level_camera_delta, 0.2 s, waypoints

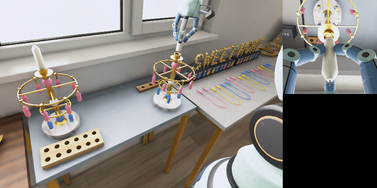R 181 219 663, -6 100 1, -99 -6 -14, 17, tips 0 -17 146, 14 7 146, -14 8 146. Base. Camera 574, 4 62 78, 100 -7 0

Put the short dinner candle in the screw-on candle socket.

R500500500500500500485t500505498i492495496m507497497
